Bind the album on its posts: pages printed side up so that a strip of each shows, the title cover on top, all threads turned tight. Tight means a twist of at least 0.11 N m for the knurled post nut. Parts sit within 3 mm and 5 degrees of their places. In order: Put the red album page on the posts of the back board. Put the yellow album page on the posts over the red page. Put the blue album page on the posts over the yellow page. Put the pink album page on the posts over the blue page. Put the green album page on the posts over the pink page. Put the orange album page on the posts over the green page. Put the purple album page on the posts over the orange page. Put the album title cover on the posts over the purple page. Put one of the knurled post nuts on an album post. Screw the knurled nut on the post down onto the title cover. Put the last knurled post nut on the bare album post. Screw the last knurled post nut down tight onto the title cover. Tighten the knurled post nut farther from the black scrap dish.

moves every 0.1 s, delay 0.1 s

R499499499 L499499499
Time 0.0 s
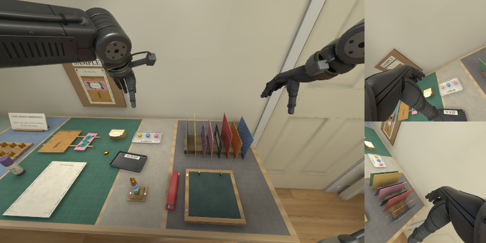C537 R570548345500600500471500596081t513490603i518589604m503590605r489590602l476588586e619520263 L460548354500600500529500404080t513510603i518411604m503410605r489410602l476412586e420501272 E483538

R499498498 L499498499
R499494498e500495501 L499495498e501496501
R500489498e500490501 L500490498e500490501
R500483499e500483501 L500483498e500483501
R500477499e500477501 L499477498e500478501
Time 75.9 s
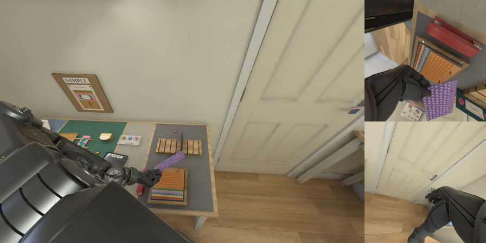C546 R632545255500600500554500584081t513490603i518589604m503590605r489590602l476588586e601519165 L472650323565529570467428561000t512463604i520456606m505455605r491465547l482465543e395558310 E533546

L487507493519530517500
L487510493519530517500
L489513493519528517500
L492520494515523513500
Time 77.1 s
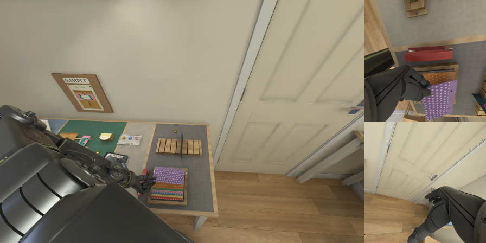C546 R632545255500600500554500584081t513490603i518589604m503590605r489590602l476588586e601519165 L467660319584534542517409539000t512463604i520456606m505455605r491465547l482465543e396561310 E533546

hold
L500504501498497498500
L500508503497495497500i492526484r500499499
L500510502497495497500
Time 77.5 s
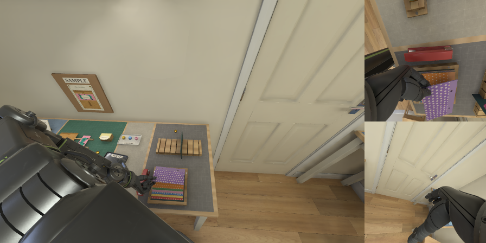C546 R632545255500600500554500584081t513490603i518589604m503590605r489590602l476588586e601519165 L467661320584533543516409539000t512463604i520456606m505455605r491465547l482465543e396561310 E533546

L500509501
L500507500498498499500
L500506500
L499504500496500500500
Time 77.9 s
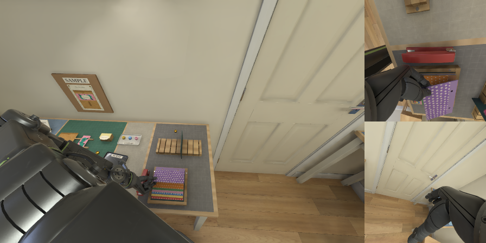C546 R632545255500600500554500584081t513490603i518589604m503590605r489590602l476588586e601519165 L467663320583533545512410542000t512463604i521456606m505455605r491464547l482465543e396564309 E533546

L499503501496500500500
L499501501496500500500
hold
hold
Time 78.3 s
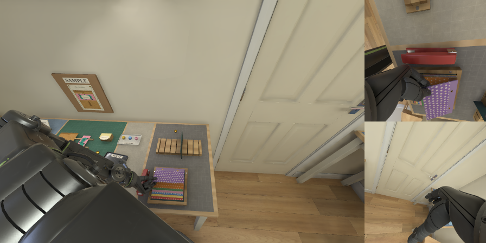C546 R632545255500600500554500584081t513490603i518589604m503590605r489590602l476588586e601519165 L467664321583534544512412546000t512463604i521456606m505455605r491464547l482465543e397565309 E533546

hold
hold
L500499499t503477488i496514493m499511494
Lt499500500i500501500m500501500
L500497499t500501500i501499500m500499500
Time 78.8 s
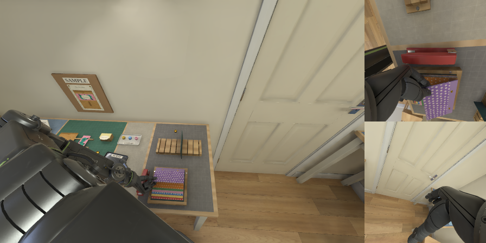C546 R632545255500600500554500584081t513490603i518589604m503590605r489590602l476588586e601519165 L467664321583535543512412547000t512464604i520456606m504455605r491464547l482465543e397565309 E533546

L500496498t501501500i502499500m502498500
L498496498t501501499i501498499m501498499
L496496498t501501499i500497499m501498499
L491497495t501508500i500491500m501492500r500501503l500502502
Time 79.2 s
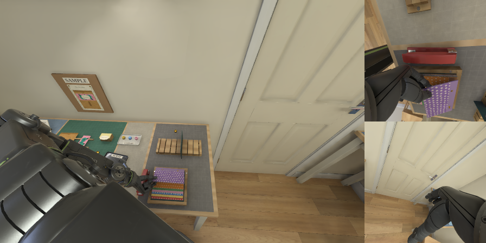C546 R632545255500600500554500584081t513490603i518589604m503590605r489590602l476588586e601519165 L467664320583535543512412547001t512467604i520454606m504453605r491464547l482465543e396564310 E533546

L485499492i500493500m500493500l500501502
L478499488t500506500i500496500m500495500r500501506l501502504
L474497486499499499500t500502500m500499500r500501505l500501503
L486493492494491494500m500501500r500500503
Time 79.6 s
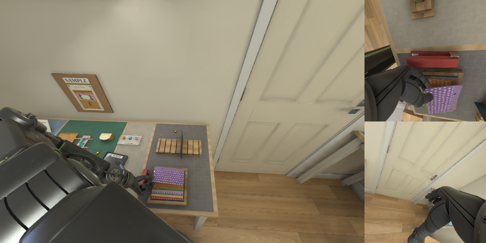C546 R632545255500600500554500584081t513490603i518589604m503590605r489590602l476588586e601519165 L463663319583535544512412546015t513474604i520447605m505446605r491465550l482466545e395562309 E533546

L503490501489482489500m500502500r500500502l500500501
L518488509484475484500r500500502l501500501
L525488513482472482500l501500501
L528488515481470481500l500500501
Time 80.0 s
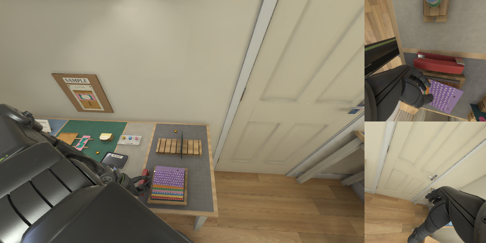C546 R632545255500600500554500584081t513490603i518589604m503590605r489590602l476588586e602519165 L462661318579532552498416554014t513474604i520447605m505447605r491466554l482467548e395560309 E533546

L529489516481470481500l500500501
L529490518481469481500l500500501
L529491519482470481500
L530492520482470481500l501500501e507519502
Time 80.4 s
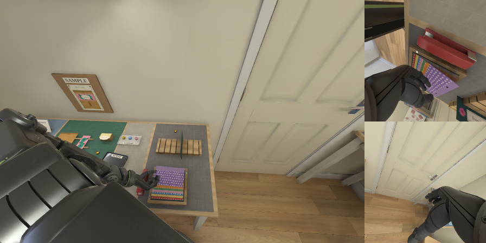C546 R632545255500600500554500584081t513490603i518589604m503590605r489590602l476588586e601519165 L470657324565530570463432564014t513474604i520447605m505448605r491466555l482467549e396563309 E533546

L530493521482470481500
L530495523481470481500
L530496524481470482500
L529497525481469482500
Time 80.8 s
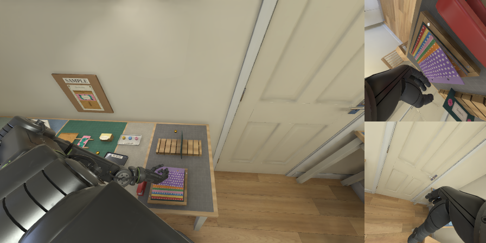C546 R632546255500600500554500584081t513490603i518589604m503590605r489590602l476588586e601519165 L479656331547533582431455557014t513474604i520447605m505448605r491466555l482467550e398570309 E533546

L529498526481469482500
L529499527482469481500
L530500528482470481500
L530501529482470481500
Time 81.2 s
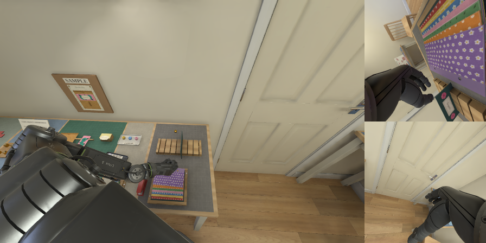C546 R632546255500600500554500584081t513490603i518589604m503590605r489590602l476588586e601519165 L487656340526543586409481537014t513474604i520447605m505448605r491466555l482467550e401579309 E533546

L528502527483472483500
L520502519487480488500
hold
L503500504497495497500
